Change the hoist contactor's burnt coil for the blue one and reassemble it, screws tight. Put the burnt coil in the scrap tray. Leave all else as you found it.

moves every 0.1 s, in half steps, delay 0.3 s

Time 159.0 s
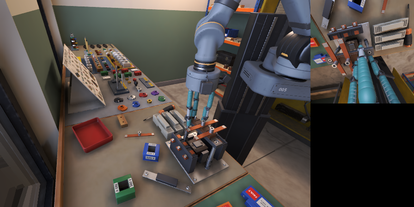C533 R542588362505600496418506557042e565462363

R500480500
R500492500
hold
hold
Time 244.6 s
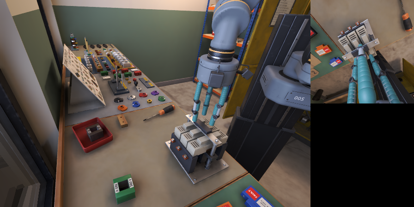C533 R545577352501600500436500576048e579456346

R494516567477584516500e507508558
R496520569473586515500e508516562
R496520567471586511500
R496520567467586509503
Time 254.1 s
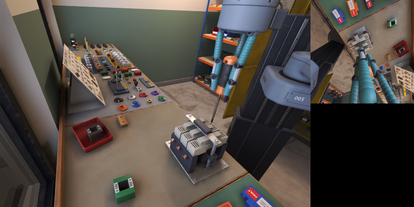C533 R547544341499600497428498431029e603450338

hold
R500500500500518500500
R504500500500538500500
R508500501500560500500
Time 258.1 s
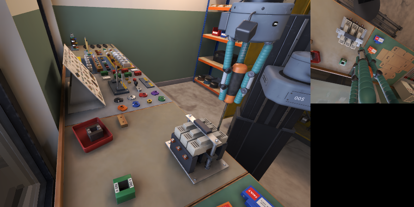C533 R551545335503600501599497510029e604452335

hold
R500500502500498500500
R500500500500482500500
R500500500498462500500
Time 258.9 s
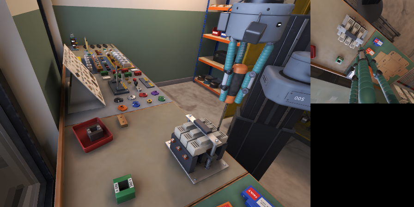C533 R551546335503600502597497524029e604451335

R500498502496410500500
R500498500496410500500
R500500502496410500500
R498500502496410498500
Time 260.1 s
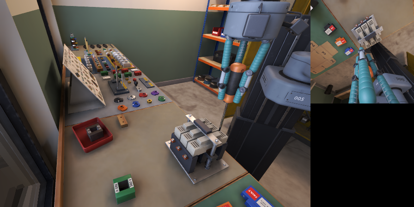C533 R550545335502600498435503576029e603450336

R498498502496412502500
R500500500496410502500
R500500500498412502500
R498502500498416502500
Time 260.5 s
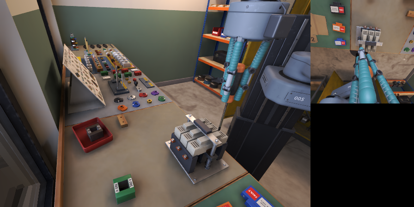C533 R550545336502600497402502519029e603450337

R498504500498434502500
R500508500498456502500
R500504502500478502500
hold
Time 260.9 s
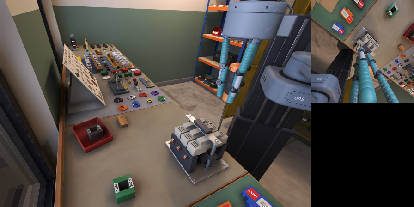C533 R550546336502600496409500458029e603449338

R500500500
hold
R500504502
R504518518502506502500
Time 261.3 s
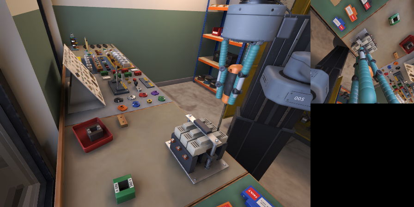C533 R550546336501600496417499445029e603449338

R507534529504512504500
R506526524502510504500
R503508508502504502500
hold
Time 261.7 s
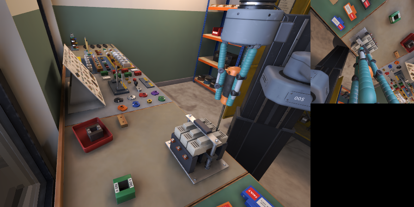C533 R550548337501600497416499446029e602449338

hold
R506504477500490502500
R512506459498482502500
R511504465498486502500
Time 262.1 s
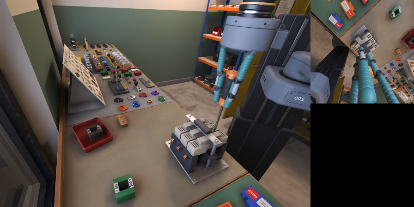C533 R551552340499600499413499450029e603449338

hold
hold
hold
hold
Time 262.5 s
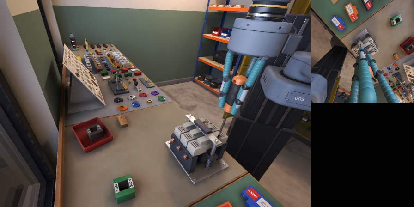C533 R552553334498600498418497443029e605449337

hold
R502502500502500500500
R500506500
R500510500
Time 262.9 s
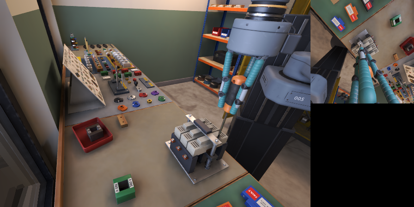C533 R552553334498600497418497443029e605449337

R500512500
R500510500
R500508500
R500506500
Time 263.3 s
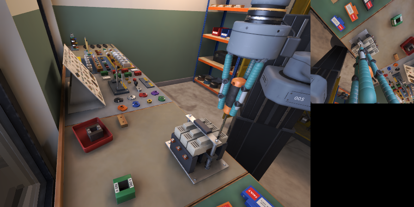C533 R552554334498600498418498443029e604450337

hold
hold
R500506500500548500500
R500506500500598500500
R502506500500620500500
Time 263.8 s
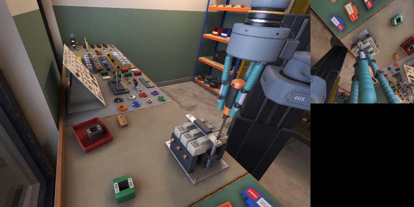C533 R552555334498600498418498443029e603450337

R502506500500622500500
R502504502498620500500
R502504502498620500500
R502504500498620500500
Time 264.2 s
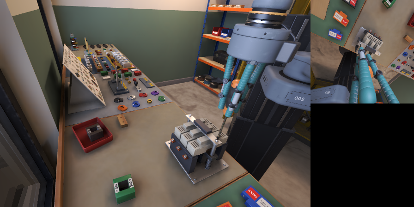C533 R552555334497600500400497496029e604450336

R502504500500622498500
R502504500498622498500
R502504500498622500500
R502504498498620500500
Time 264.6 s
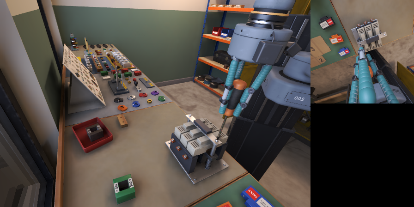C533 R553555335498600502433497575029e604451335

R502504498498620500500
R502504498498620500500
R502504498498622500500
R502504498498622500500
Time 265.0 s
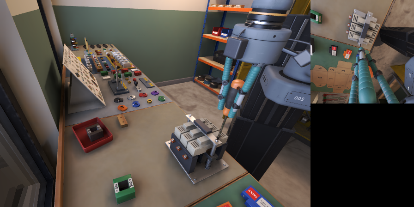C533 R553555335500600503516497599029e603451334

R502504496498622500500
R500504496498620500500
R500504496498622500500
R500504498498622500500
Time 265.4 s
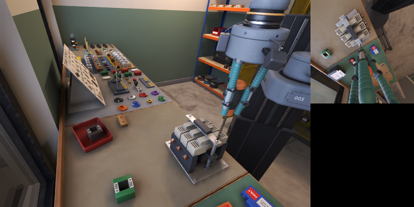C533 R553555334502600502587498550029e603452334

R500504498498622500500
R500504498498620500500
R498504498498612500500
R500502498498564498500
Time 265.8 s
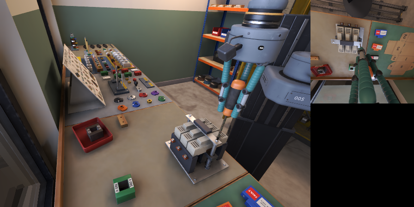C533 R553555334502600500593498464029e603452335

R500498498498512498500
R500492498500476500500
R500486498500456500500
R502488500500426500500e504506498
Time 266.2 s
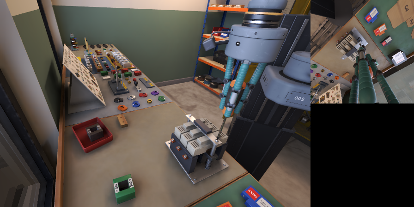C533 R553555334501600498547498412029e603453335

R500496502500398500500e500506498
R502500502500382500500
R500500500500378500500
R500500500500380500500
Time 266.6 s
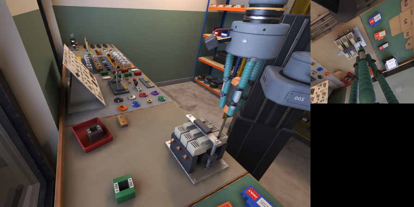C533 R553553334502600498573497431029e604453335

R500500502500380500500
R500500502500378500500
R500500502500378500500
R500500502500380500500
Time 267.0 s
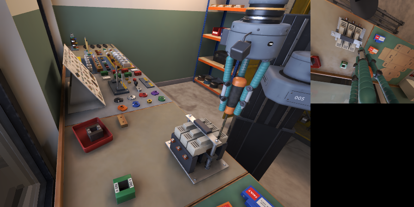C533 R553554334503600500599497512029e604453334

R500498500500380500500
R500498500502378500500
R498500502502380500500
R498500500502380498500
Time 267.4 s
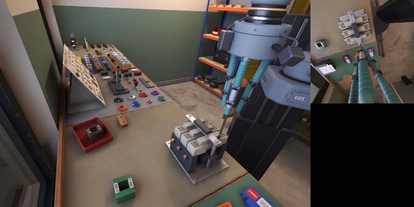C533 R553554334501600502553498585029e604452334

R498500500500378498500
R498500500500378500500
R500500500500378500500
R500498500502380500500
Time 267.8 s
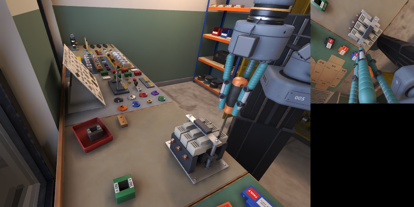C533 R553554335499600502478498597029e605451334

R498498500500380500500
R500500498500378498500
R500502498500386500500
R500510500500428500500
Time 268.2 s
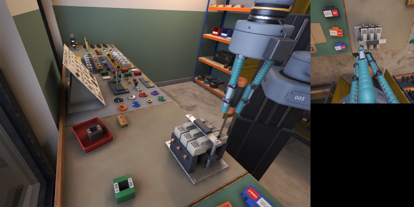C533 R553553334497600501406497533029e605450335

R502516500
R500512500500496500500
hold
hold
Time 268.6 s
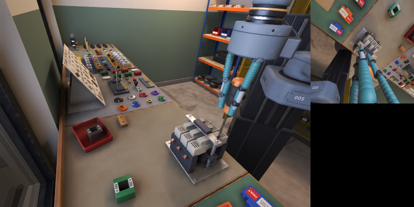C533 R552554334498600498409497460029e604449336

R500504500500548500500
R500504500500596500500
R502504500500616500500
R502504500500618500500
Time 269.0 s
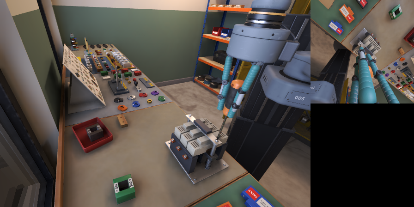C533 R552555334498600499409497458029e603450336

R502504500498618500500
R502504502498616498500
R502504500498618498500
R502504500498618498500e498510496
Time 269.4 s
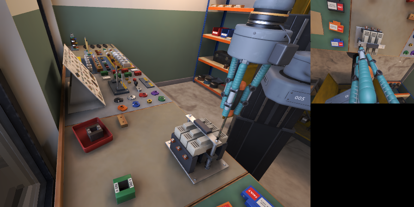C533 R553555334497600501405497532029e604450335

R504504498498618500500
R506504497500618500500
R504504498500618500500
R502504498498618498500
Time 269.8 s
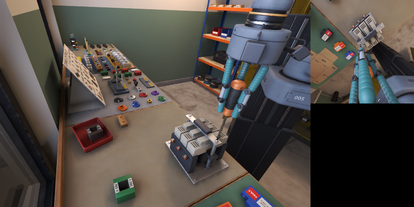C533 R552555335499600502462498592029e603451334

R502504498498620498500
R504504498498618500500
R504504498498618500500
R502504496498618500500
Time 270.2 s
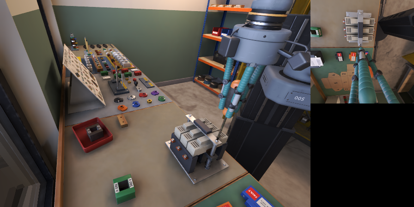C533 R553556334501600503545497589029e603452334

R500504496498618500500
R500504496498618500500
R500504498498618500500
R500504498498618500500
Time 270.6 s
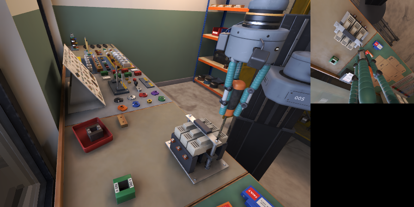C533 R553556334502600501597498525029e602453334

R500504498498620500500
R500504498498610500500
R500502498498562500500
R500498498500510500500
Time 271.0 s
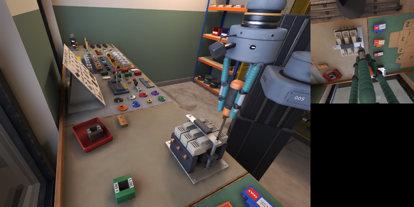C533 R553556334502600499582498443029e603453335

R500492498500478500500
R500486498500458500500
R500488500500426498500
R500496500500396498500
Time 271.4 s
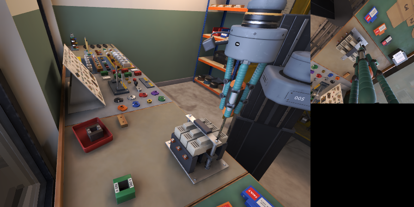C533 R553556334501600498548498412029e603453335

R500500500500382500500
R500500502500380500500
R502500502500380500500
R502500502500380500500
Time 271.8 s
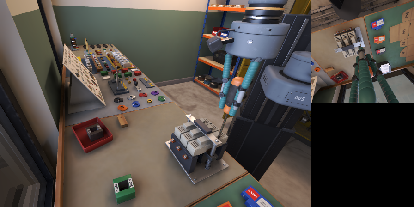C533 R553554334503600499585497448029e603453335

R500500500500380500500
R500498500500378500500
R500500502500378498500e504500500
R500500502500378498500
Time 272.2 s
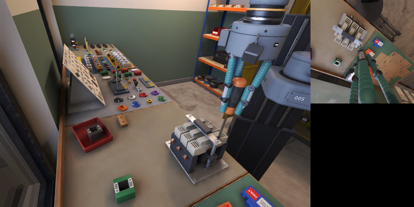C533 R553554334502600501594498533029e603452334

R500500500500380500500
R498500500500380500500
R498500500502380500500
R498500500502378500500
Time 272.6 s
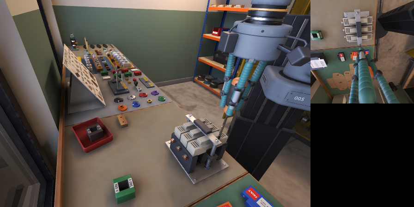C533 R553554334501600502532498595029e604452334

R498498500500378500500
R500498500500378498500
R500500500500378498500
R498500500500380500500
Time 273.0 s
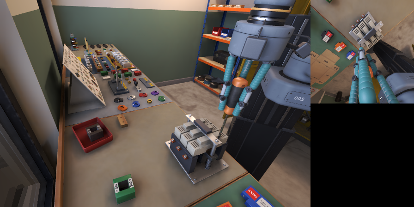C533 R553554334498600502447497585029e605451335

R498500500500380500500e502502500
R500502500500386500500
R502510500502428500500
R500516500
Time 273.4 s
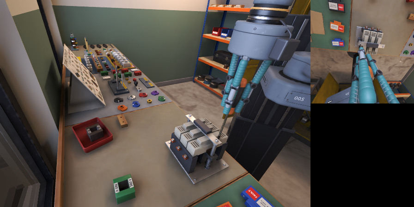C533 R552554334498600500401498511029e605450336

R500512500500496500500
hold
hold
hold
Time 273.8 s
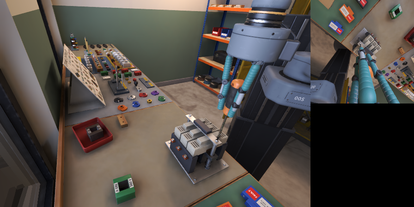C533 R552556334498600499409498458029e604450336

R500504500500548500500
R502504500500596500500
R502504500500616500500
R502504500500618500500
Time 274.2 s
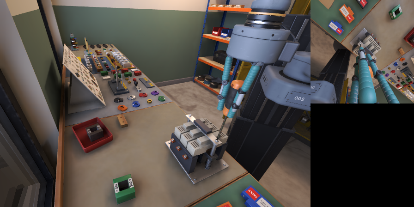C533 R552556334498600499409497458029e604450336

R502504500498618498500
R502504502498618498500
R502504500498618500500
R504504500498618500500
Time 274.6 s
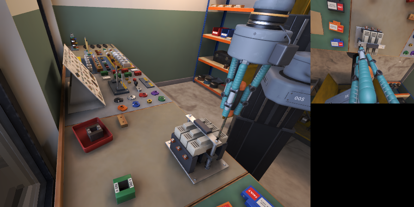C533 R553556334497600501405497532029e605451335

R504504498498618500500
R502504498498618498500
R502504498498618498500
R502504498498618500500
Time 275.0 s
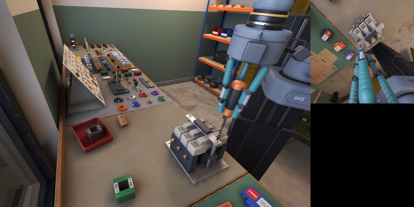C533 R553556335498600503462497592029e604451334

R504504498498618500500
R502504498498618500500
R502504498498620500500
R502504496498618500500
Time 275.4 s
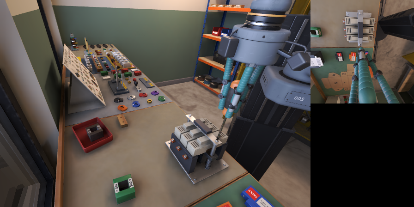C533 R553556334501600503545497589029e603452334

R502504496498618500500
R500504498498618500500
R500504498498618500500
R500504498498618500500
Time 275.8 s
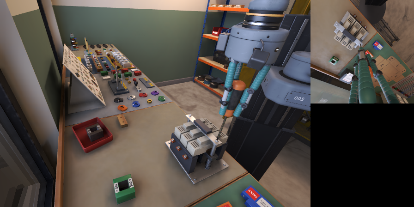C533 R553556334502600502597498525029e602453334

R500504498498618500500
R500504498498610500500
R500502498498564500500
R500498498498512500500
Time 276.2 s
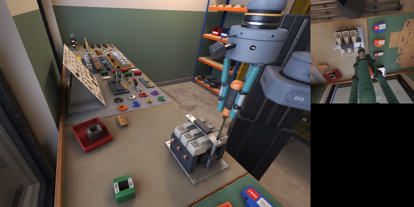C533 R553556334502600499582498443029e603453335

R500492498500476498500
R500486498500456498500
R500490500500426500500
R500496502498398500500
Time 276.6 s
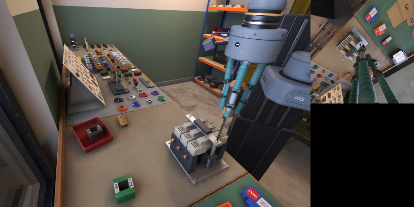C533 R553556334501600498547498412029e603453335

R502498500500384500500
R500500500500380500500
R500500500500378500500
R500500502500378500500
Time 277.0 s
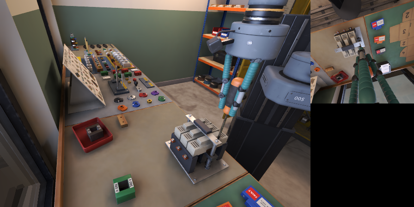C533 R553554334502600499585497448029e603452335

R500500502500378500500
R500500502500380498500e506500497
R500500500502380498500
R502500500502380500500
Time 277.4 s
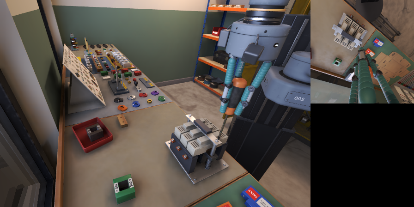C533 R553554334502600501594498534029e603452335

R500498502500378500500
R498498502500378500500
R498500502500380500500
R500500500500380498500
